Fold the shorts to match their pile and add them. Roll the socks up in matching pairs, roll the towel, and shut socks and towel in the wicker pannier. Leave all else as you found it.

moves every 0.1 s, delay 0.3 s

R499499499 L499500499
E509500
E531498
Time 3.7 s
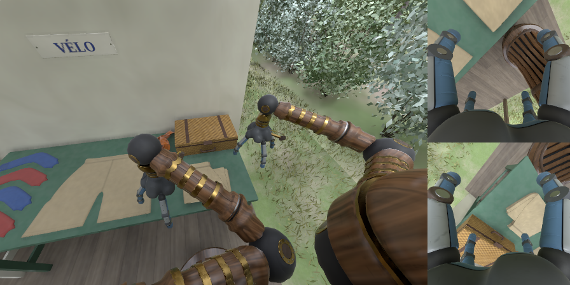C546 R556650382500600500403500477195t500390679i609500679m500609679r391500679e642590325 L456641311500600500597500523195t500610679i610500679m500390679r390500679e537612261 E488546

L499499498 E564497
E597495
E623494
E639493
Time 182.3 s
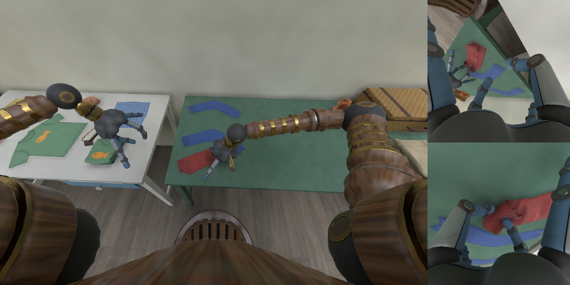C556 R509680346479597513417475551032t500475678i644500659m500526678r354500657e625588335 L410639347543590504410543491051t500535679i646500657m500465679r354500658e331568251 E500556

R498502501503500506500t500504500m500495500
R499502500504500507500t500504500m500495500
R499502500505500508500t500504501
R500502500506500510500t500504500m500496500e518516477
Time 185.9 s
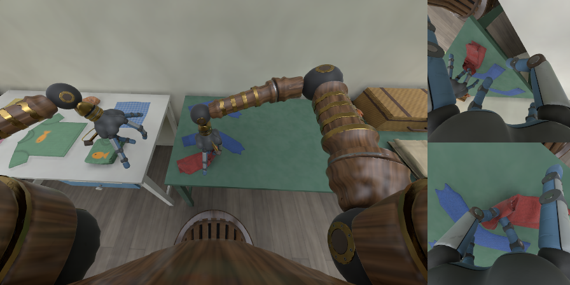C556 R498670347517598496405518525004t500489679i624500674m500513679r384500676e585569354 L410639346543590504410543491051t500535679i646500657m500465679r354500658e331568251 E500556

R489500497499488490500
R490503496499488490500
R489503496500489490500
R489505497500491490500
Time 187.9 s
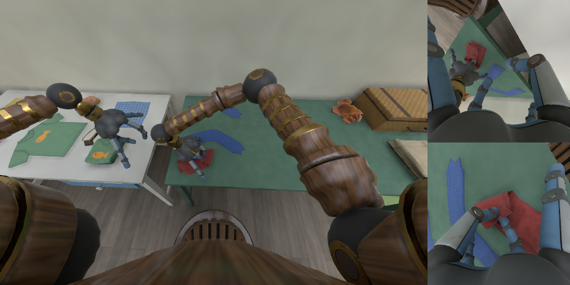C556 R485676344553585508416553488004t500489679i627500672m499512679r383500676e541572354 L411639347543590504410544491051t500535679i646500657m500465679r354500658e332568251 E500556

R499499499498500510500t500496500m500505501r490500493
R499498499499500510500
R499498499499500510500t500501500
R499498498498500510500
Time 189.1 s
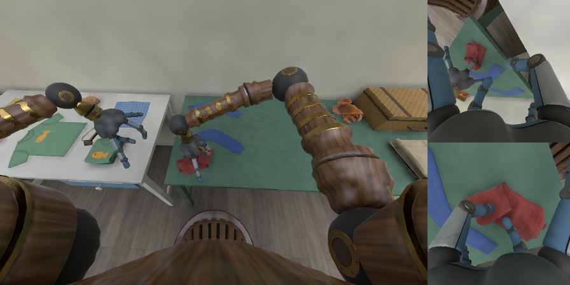C556 R481676343520598503403520485030t500475679i646500657m500525679r354500657e564572356 L410638347543590504410543491051t500535679i646500657m500465679r354500658e331568251 E500556

R500493499500500504500 L503499523501512506500e505490540
R501493500500500504500 L504499528501514507500e508490547
R502494500500500503500 L505499528501513507500e510491546
R500492499500500503500 L504497526501513507500
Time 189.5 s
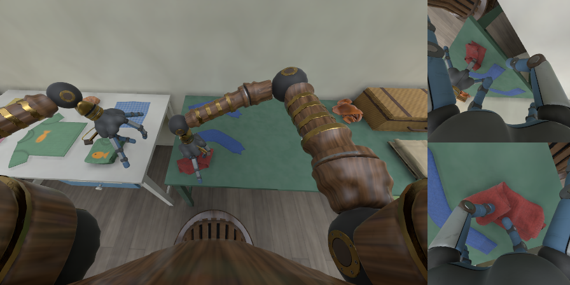C556 R481676343519598503403519485030t500475679i646500657m500524679r354500657e565572356 L411639349542591504410542494051t500535679i646500657m500465679r354500658e332568254 E500556

R501493497499500504500 L505498524501513507500
R501492498499500504500 L505497524502513507500
R502494499500500503500 L505498524502513507500e515490537
R502494499500500502500 L505499524502514506500
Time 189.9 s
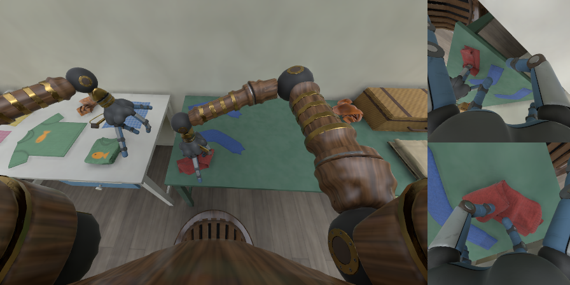C556 R480673343514599503402515485030t500475679i646500657m500524679r354500657e568571356 L411639359534594497407534511051t500535679i646500657m500465679r354500658e335563273 E500556

R502494500500501502500 L505500524503514505500
R502494500500501502500 L506500523504514504500
R503494499500501502500 L506500522504514503500
R505494498499501502500 L507501522504514503500e514499524
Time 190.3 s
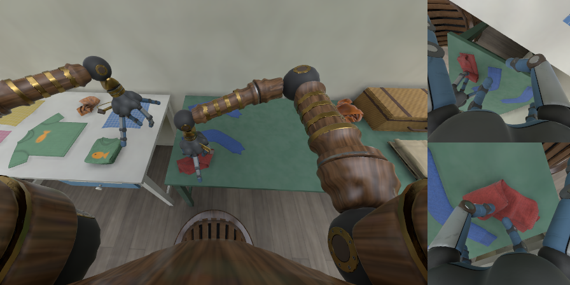C556 R480670343509600502402509485030t500475679i646500657m500524679r354500657e573570356 L412639371523597492409524533051t500535679i646500657m500465679r354500658e341559289 E500556

R506495499499501502500 L507501522503514503500
R506495500500501502500 L508501522503514504500
R507495500 L508503522504514504500
R508495500500501501500 L508503521504514503500
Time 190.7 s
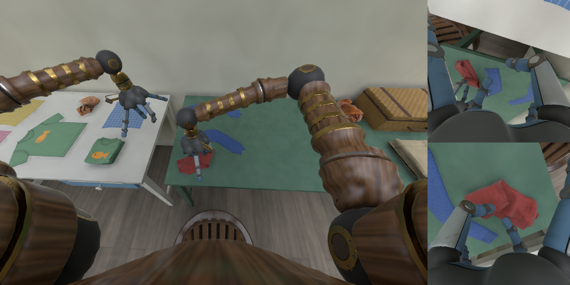C556 R481668343506600501401507487030t500475679i646500657m500524679r354500657e576570355 L414640382516598493417518554051t500535679i646500657m500465679r354500658e347559299 E500556

R508495499500501502500 L508503520503514503500e517501522
R508495500 L509503520503515503500e518499522
R509495500500501502500e511495498 L510503520504515503500
R510495500e513495498 L510503520504514504500
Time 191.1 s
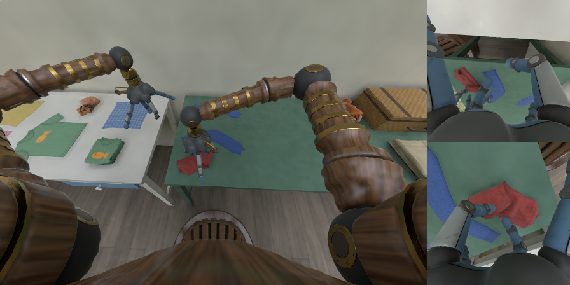C556 R484666343504600501401504488030t500475679i646500657m500524679r354500657e581569355 L417641392510599494431512571051t500535679i646500657m500465679r354500658e353560309 E500556

R510495500500501502500 L510503520504514504500
R511496501 L511504519504514503500e518502519
R510495501499500501500 L510503518504513503500
R507498499499500501500 L507503509502508502500
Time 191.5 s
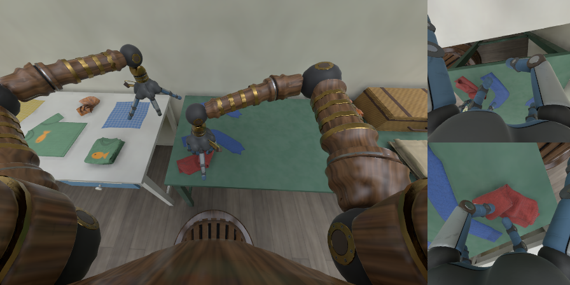C556 R487663344501600501401502489030t500475679i646500657m500524679r354500657e586566354 L420642401504600496448505585051t500535679i646500657m500465679r354500658e359559317 E500556

hold
L500498499501500500500
L500498499
R501500499501501501500t500498500m500503500
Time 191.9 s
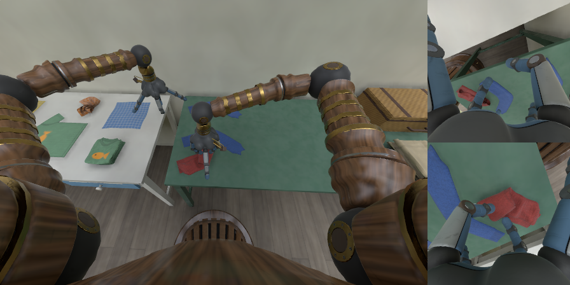C556 R490663344500600500401500490030t500475679i646500657m500524679r354500657e591566352 L423645408500600500463500593051t500535679i646500657m500465679r354500658e365560323 E500556

R506505500501504506500t500494500m500506500
R510511501500507512500m500506500
R511513501500508515500
R509514500500508515500
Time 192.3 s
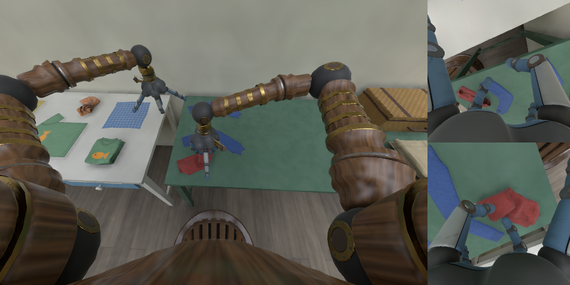C556 R491663344499600500400499490031t500475679i646500657m500525679r354500657e592566352 L423645409500600500464500593051t500535679i646500657m500465679r354500658e365560323 E500556

R505514499500506511500
R502515499500504507500
R501516499
R501517499
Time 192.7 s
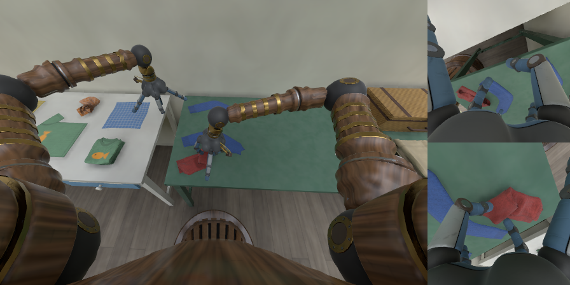C556 R493669345480598501402480501042t500469679i646500657m500530679r354500657e608577345 L423645409500600500464500593051t500535679i646500657m500465679r354500658e364560323 E500556

R501516499
R501515499
R501509499
hold
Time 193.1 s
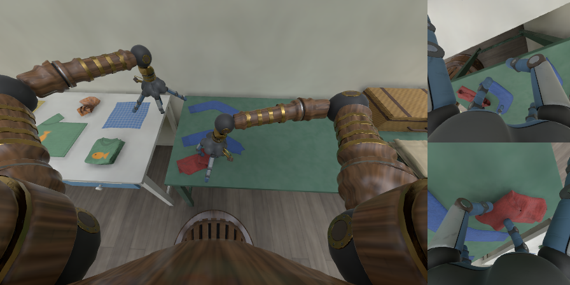C556 R493676345474597501404474505042t500469679i646500657m500531679r354500657e613584342 L423645409500600500464500593051t500535679i646500657m500465679r354500658e365560323 E500556

hold
R500501499500500501500t500503500m500496499
R499502498500500502500t500505500m500494500
R498502498500500503500
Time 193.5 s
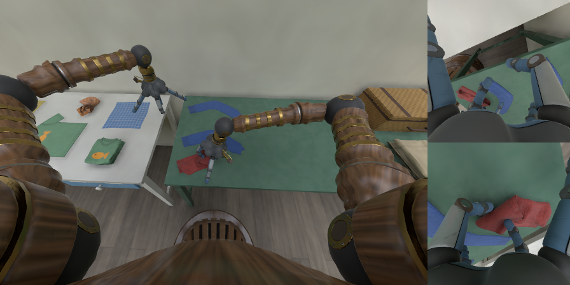C556 R493680345474597502404474505042t500469679i646500657m500531679r354500657e613587342 L423645409500600500464500593051t500535679i646500657m500465679r354500658e364560323 E500556

R498501499500500504500t500504501m500495500
R499501499500501505500t500504501m500494500
R499501499501501505500t500504501m500494500e508506494
R499501499501500505500t500505500m500494499
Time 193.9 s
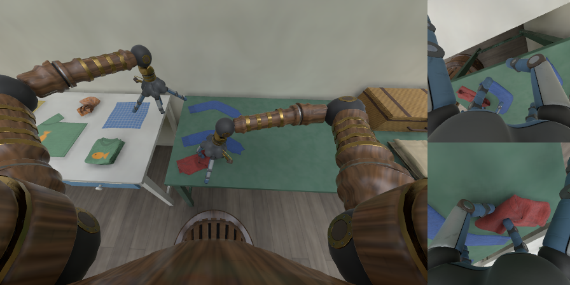C556 R493680345472596502404472505035t500474678i646500657m500528679r354500657e614588341 L423645409500600500464500593051t500535679i646500657m500465679r354500658e365560323 E500556

R499501499500500505500t500505500m500493499
R499501499500500506500t500505500
R498501499501500508500t500505500m500494500
R499502499501500509500t500506500m500494500
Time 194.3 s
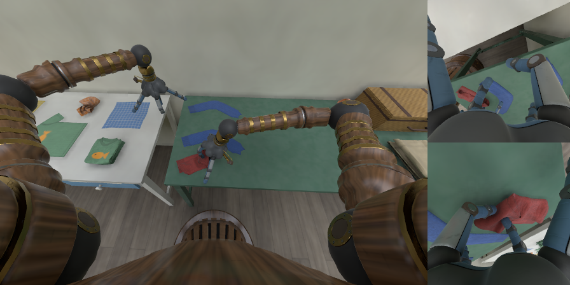C556 R491680345465593502407464505023t500480679i646500657m500522679r354500657e618590338 L423645409500600500464500593051t500535679i646500657m500465679r354500658e364560323 E500556

R499502499501500510500t500506499m500493499
R499502499501500510500t500506499m500497498
R499502499500500509500t500504498i500500501m500492496
R498502499500500506500t500506497i498500502m500487494r504500504
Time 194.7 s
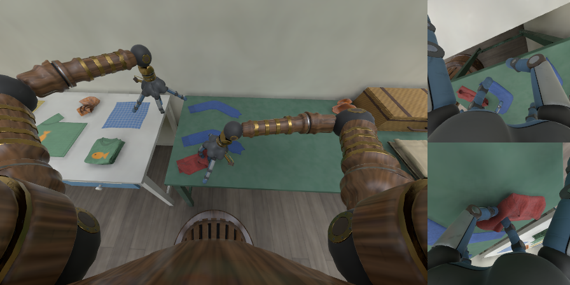C556 R490680345455589503411455505013t500486679i646500657m500518680r354500657e623595333 L423645409500600500464500593051t500535679i646500657m500465679r354500658e364560323 E500556

R498502499t500508495i493500506m500482491r508500506
Rt500508495i491500508
Ri491500507r508500506
Ri494500504r508500506
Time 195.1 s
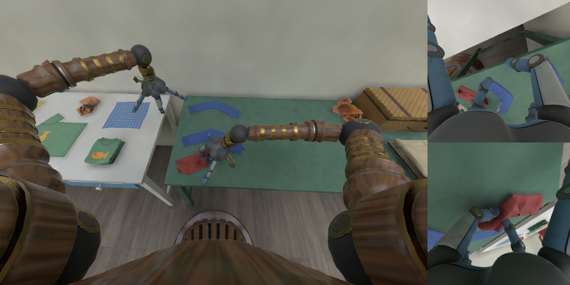C556 R489681345444583503417444504010t500489679i647500657m500518681r354500658e629600327 L423645409500600500464500593051t500535679i646500657m500465679r354500658e364560323 E500556

Ri494500504r508500505
Ri495500504r508500505
Ri493500504r508500505
Ri495500503r508500505
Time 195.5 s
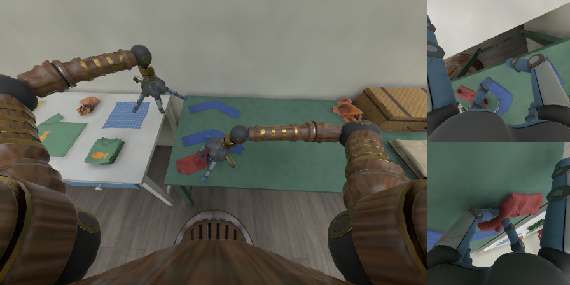C556 R489681345444583503418444504008t500489678i633500668m500517680r364500666e629601327 L423645409500600500464500593051t500535679i646500657m500465679r354500658e364560323 E500556

Rr509500505
Ri496500502r509500504
Rr507500503
R500500499
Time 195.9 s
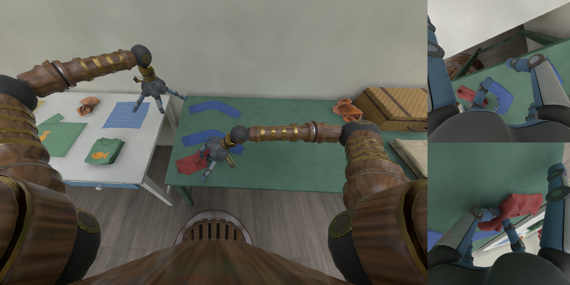C556 R489681345444582503418443504008t500489678i626500672m500517680r373500671e629601326 L423645409500600500464500593051t500535679i646500657m500465679r354500658e364560323 E500556

R499497499499499494500i497500501
R497493499499499488500i497500501r501500501
R495492499499499484500i497500501
R494491498499498484500i496500502
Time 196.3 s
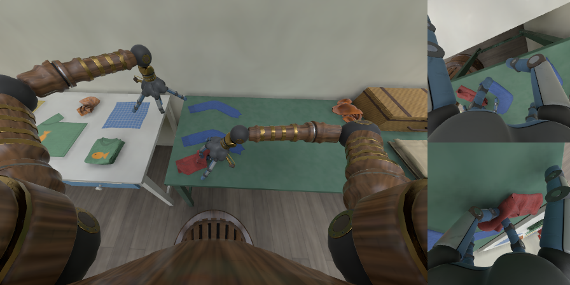C556 R489681345444582503418443504008t500489678i622500675m500517680r383500676e629601326 L423645409500600500464500593051t500535679i646500657m500465679r354500658e364560323 E500556

R494490498499498484500e458469533
R494489498499498483500
R494489498500498484500
R493490498500497484500
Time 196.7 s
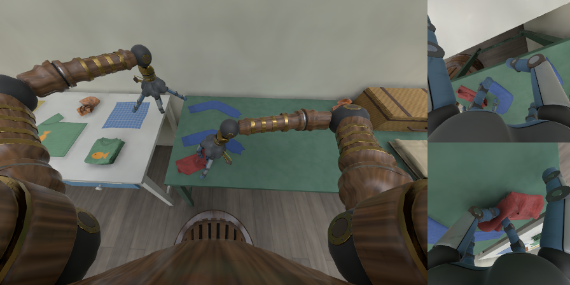C556 R488678345461592501408461503007t500489679i618500676m500516680r384500677e617592338 L423645409500600500464500593051t500535679i646500657m500465679r354500658e365560323 E500556

R493490497500495484500
R492489496501494485500
R492489496501494485500
R491490495501495485500
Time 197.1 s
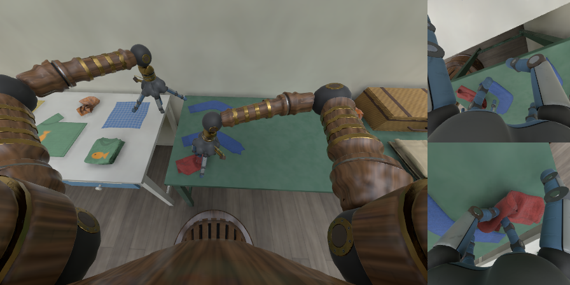C556 R486674344481598500402481501007t500488679i616500677m500515679r384500677e598579349 L423645409500600500464500593051t500535679i646500657m500465679r354500658e365560323 E500556

R490492495501494485500e448484508
R489494494501494485500
R489496493502493486500
R489499493503492487500
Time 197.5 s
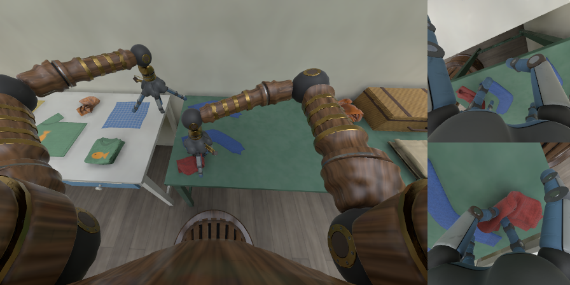C556 R483670343504600501400504493007t500488679i616500677m500514679r384500677e578571355 L423645409500600500464500593051t500535679i646500657m500465679r354500658e365560323 E500556

R488501493503491487500
R487503492503491487500
R487504491503491488500
R488504492503492489500
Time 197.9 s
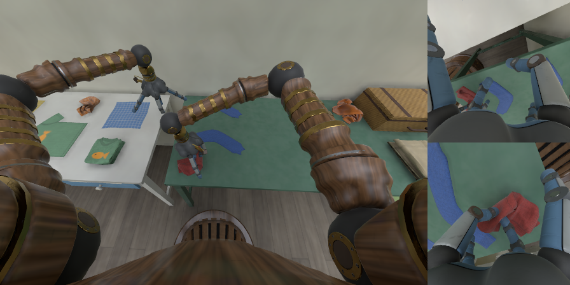C556 R479668341527596506406528482007t500488679i616500677m499514679r384500677e556567356 L423645409500600500464500593051t500535679i646500657m500465679r354500658e365560323 E500556

R489506492503494490500e458502490
R490509493503497491500e464505490
R490512493503498492500
R491514493503498493500
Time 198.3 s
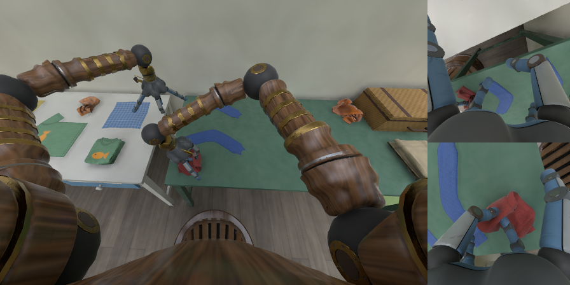C556 R474670338541590513414543472007t500487679i616500677m499514679r384500677e537568353 L423645409500600500464500593051t500535679i646500657m500465679r354500658e365560323 E500556

R494509495502498496500
hold
R501500500501500500500
hold
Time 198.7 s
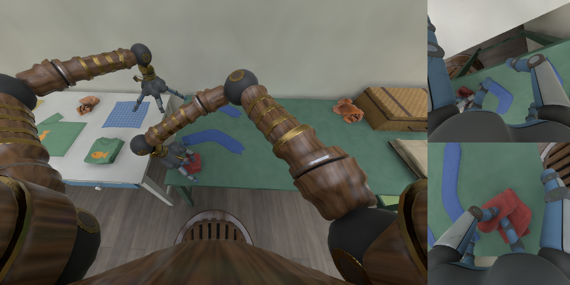C556 R469674335553582520423557470007t500487679i616500677m499514679r384500677e522570348 L423644409500600500464500593051t500535679i646500657m500465679r354500658e365559323 E500556

hold
hold
hold
hold
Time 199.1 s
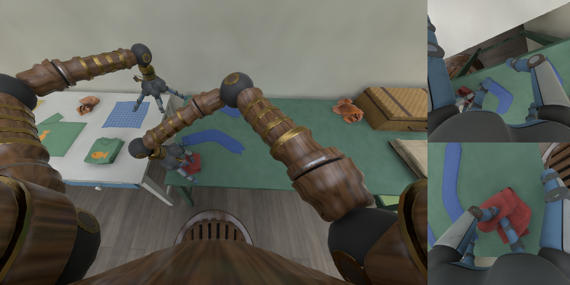C556 R469675335554581521424558471007t500487679i616500677m499514679r384500677e520571347 L423644409500600500464500593051t500535679i646500657m500465679r354500658e365559323 E500556

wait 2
R502498499498500505500t500508495i503500498m501489494r497500499
R503497499496500511500t500500497i514500492m501498497r486500492
R503497500495500513500t500492499i517500491m501507499r483500490
R501498499495500513500t500490500i522500486m501510501r479500487e530497509
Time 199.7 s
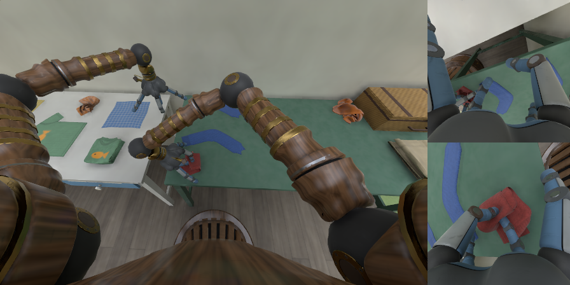C556 R469675335554581521424558471007t500487679i616500677m499514679r384500677e520571347 L423644409500600500464500593051t500535679i646500657m500465679r354500658e365559323 E500556

R499498499496500513500t500490500i518500487m501511501r480500486
R498498499496500513500t500495500m500506501r487500490
R499499498495500513500t500499500i507500494
R500498498495500513500
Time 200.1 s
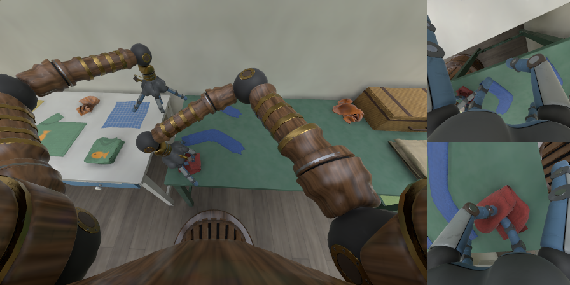C556 R468675335539591515416542467019t500480678i633500668m500519678r367500668e532570351 L423645409500600500464500593051t500535679i646500657m500465679r354500658e365560323 E500556

R500497499495500512500t500502499i501500499m500497498
R500498499496500510500t500505498i496500504m500492497r505500504
R498499498498500506500t500506497i492500506m500490495r508500506
R498500498t500506497i492500506m500491496r508500506
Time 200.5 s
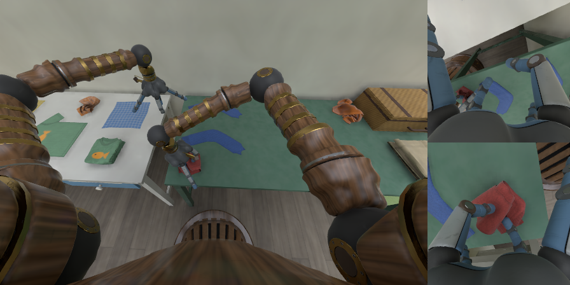C556 R467675334521597509409523465029t500476679i645500658m500524679r355500658e547572354 L423645409500600500464500593051t500535679i646500657m500465679r354500658e365560323 E500556

R498500498t500503499i492500506m500496498r508500506
Rt500500501i492500506m500500501r508500506
Ri492500505m500502502r508500505
Rt500498501i492500505m500503502r508500505
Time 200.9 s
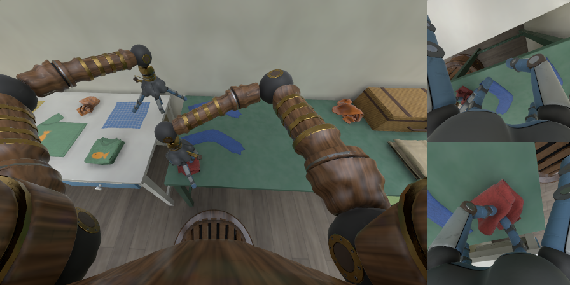C556 R465675334512599505408513464017t500481676i640500663m500517675r360500662e553574355 L423645409500600500464500593051t500535679i646500657m500465679r354500658e365560323 E500556

Rm500503502
R502492499499501502500t500498501i501500499m500503502r499500500e505494501
R502484499499501503500i506500496r494500497e509492501
R503481500499501503500i509500495m500502501r492500495e513494501
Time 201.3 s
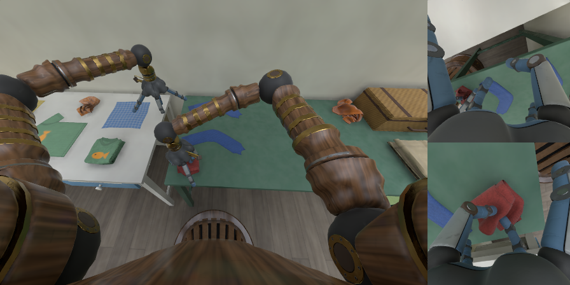C556 R465675334512599505408513464016t500481677i629500670m500516676r371500669e553574355 L423645409500600500464500593051t500535679i646500657m500465679r354500658e365560323 E500556

R505482501499502504500i509500494r492500495e517495501
R509484502498503505500t500497501i512500490m500505501r487500490e523494501
R512485503498503505500i506500495m500504501e525497500
R509491502499502503500i506500495e518498500
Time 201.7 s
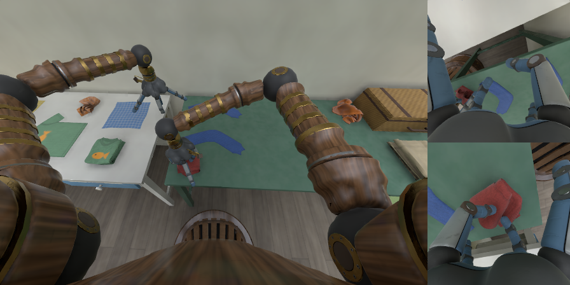C556 R466670334509600503407510465021t500479678i634500667m500519678r367500668e557571355 L423645409500600500464500593051t500535679i646500657m500465679r354500658e365560323 E500556

R504497500e506500500
R501499499i505500496e500501500
R500499499500500500500
hold
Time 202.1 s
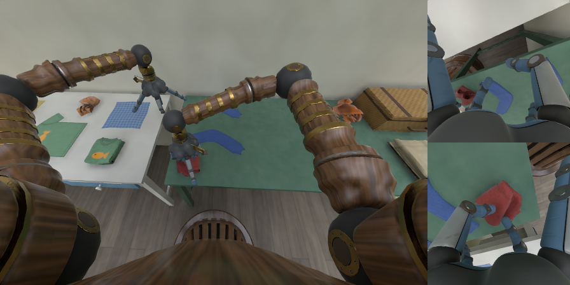C556 R469664335503600501405503468027t500476679i641500662m500523679r356500659e565568356 L423645409500600500464500593051t500535679i646500657m500465679r354500658e365560323 E500556

hold
R506497500500501501500i502500498
R513492503500502503500
R513492503
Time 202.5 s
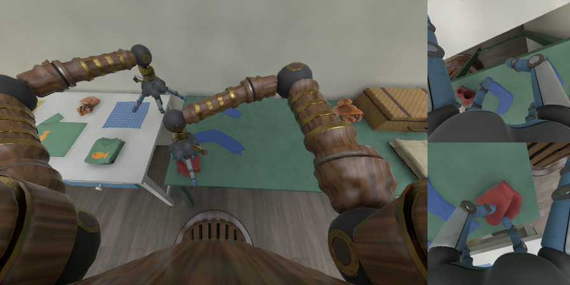C556 R469664335503600501405503469028t500476679i645500659m500523679r355500659e566568356 L423645409500600500464500593051t500535679i646500657m500465679r354500658e365560323 E500556

R508496501499501501500
hold
R500499499500500500500
R500499499m500501500
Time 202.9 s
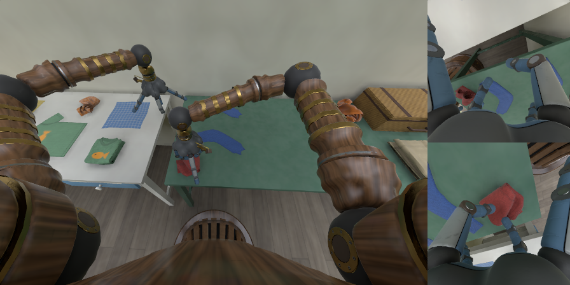C556 R472662336500600501405500470028t500476679i644500659m500523679r355500659e572568356 L423645409500600500464500593051t500535679i646500657m500465679r354500658e365560323 E500556

R504503499499500504500t500494500m500507500
R509508499497500509500t500489500m500512500
R512511499497500513500t500490500e543521491
R512512499496500514500e544523488
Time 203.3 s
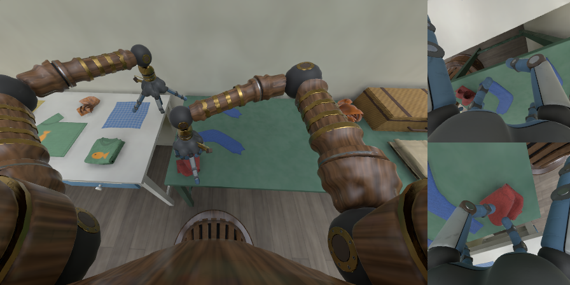C556 R473662336500600500404500470028t500476679i644500659m500524679r355500659e573568355 L423645409500600500464500593051t500535679i646500657m500465679r354500658e365560323 E500556

R508513499497500511500e535523489
R504513499498500507500e521519492
R501513498499500504500e510514495
R500513499e504511497
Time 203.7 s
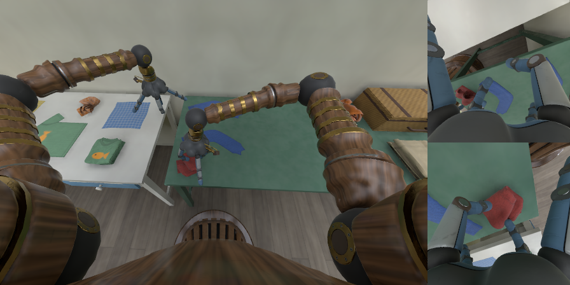C556 R476666336484599495406483471049t500466679i644500659m500535679r355500659e588576352 L423645409500600500464500593051t500535679i646500657m500465679r354500658e365560323 E500556

R500515499e498509499
R501515499
R501514499
R501514499
